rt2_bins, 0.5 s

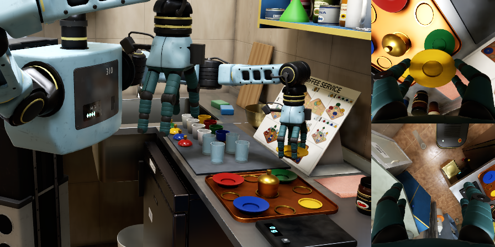R 423 -266 334, 0 0 -100, 0 100 0, 112, tips 19 -66 131, 19 66 131, -19 66 131, -19 -66 131. L 548 342 112, 6 0 -100, 11 99 0, 77, tips 19 45 131, 19 -48 131, -19 -48 131, -19 46 131. Base. Camera 709 -939 526, -35 90 -27, 93 37 3

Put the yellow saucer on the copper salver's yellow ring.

0 128 127 128 128 128 128 0 128 128 128 128 128 128 128 128 128 128 128 128 172 58 94 128 128 128 113 128 128 128 128 128 128 128 128 128 128 128 128 128 128 128
